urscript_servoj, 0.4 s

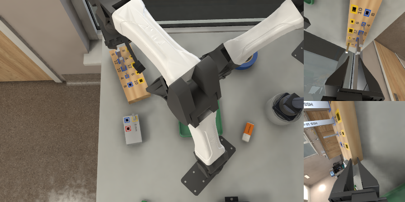R joints 65 44 87 -7 91 -89, 363 250 35, 35 74 -58, -25 -52 -82, 16. L joints 7 29 62 68 84 -16, 495 239 149, 33 -15 -93, 42 91 0, 28. Camera 161 441 812, 21 -20 -96, -72 -69 -1
servoj([1.1412, 0.7742, 1.5243, -0.1139, 1.5837, -1.5617]) # right
rq_move(199) # right
servoj([0.1248, 0.4977, 1.0899, 1.1935, 1.4605, -0.2843]) # left
rq_move(159) # left

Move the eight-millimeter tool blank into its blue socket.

rq_move(201) # right
servoj([0.2166, 0.7679, 0.7243, 1.3254, 1.4963, -0.2280]) # left
rq_move(169) # left
